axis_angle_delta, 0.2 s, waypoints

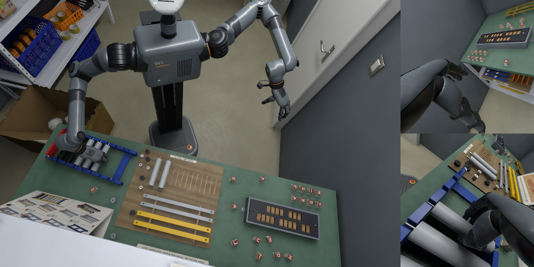R 300 -478 50, -7 -8 -99, 58 81 -10, 26, tips 17 26 123, 26 69 124, 6 69 124, -13 42 57. L 399 442 324, 0 0 -100, -90 -43 0, 96, tips 17 13 122, 29 -106 123, 6 -107 125, -18 -107 121. Base. Camera 788 -160 1178, -38 21 -90, 31 95 9

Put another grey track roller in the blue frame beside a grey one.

right position: -0.1 0.0 0.0; rotation: -0.95 -0.08 0.31 0.1; gripper: 2.5; thumb: -0.1 -0.1 0.0; ring: 0.0 -0.1 0.1
left position: 0.0 0.0 0.0
base: 0.0 0.0 0.0
